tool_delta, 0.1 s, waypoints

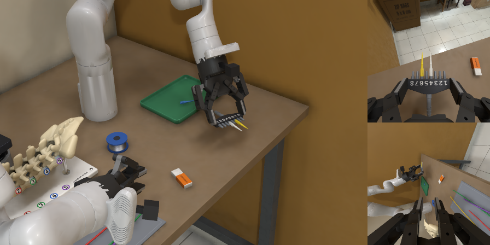R -106 648 729, 38 40 83, -17 92 -37, 24. L 85 749 1078, 26 81 -52, -86 -5 -51, 79. Camera 1640, -2 58 81, 100 3 0

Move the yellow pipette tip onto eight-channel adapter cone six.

R500500500499500500500 L482457498516493482491
